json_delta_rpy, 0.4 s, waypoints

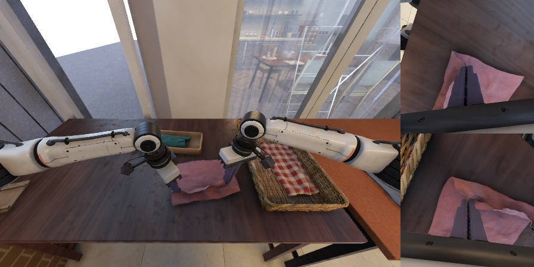R 441 -107 65, -1 14 -99, -40 91 13, 2. L 409 94 56, 2 -13 -99, 78 63 -7, 2. Base. Head 0 40. Camera 155 0 534, 77 0 -64, 0 -100 0

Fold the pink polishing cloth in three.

{"right": {"position": {"x": 21.3, "y": -6.1, "z": -28.8}, "rotation": {"roll": -5.7, "pitch": -0.4, "yaw": -11.3}, "grip": 0.00}, "left": {"position": {"x": 14.0, "y": -5.2, "z": -24.1}, "rotation": {"roll": 6.0, "pitch": 1.0, "yaw": 10.4}, "grip": 0.04}, "base": {"forward": 0.0, "left": -0.1, "turn_left": 0.0}, "head": {"pan": 0.0, "tilt": -0.1}}
